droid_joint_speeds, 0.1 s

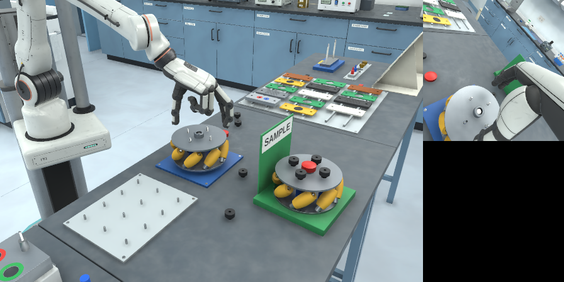R joints -30 8 105 14 39 -48, 550 360 150, 2 1 -100, 62 78 2, 128, tips 21 -6 177, 34 141 178, 9 145 178, -14 57 94, -30 56 84. Torso joints 464. Camera 1399 -117 616, -75 45 -48, 53 85 -2

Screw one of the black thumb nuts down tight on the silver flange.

[0.09, 0.18, -0.20, -0.19, 0.01, 0.28, 0.22, 0.001, 0.019, 0.002, -0.001, -0.024, 0.007, 0.000, -0.034, 0.000, 0.000, 0.000, 0.000, 0.000, 0.000, 0.000, 0.000]
